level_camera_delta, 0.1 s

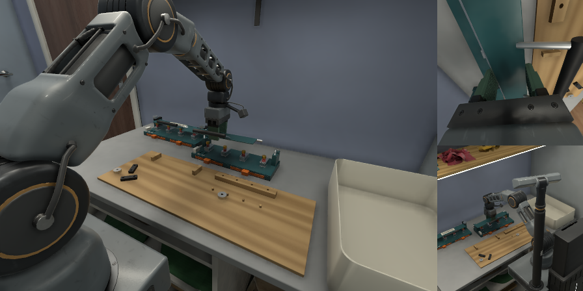R 0 257 675, -1 100 0, -44 0 -90, 53. Base. Camera 377, 0 41 91, 100 -1 0

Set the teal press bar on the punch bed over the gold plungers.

R547506506500505500491 B500500500
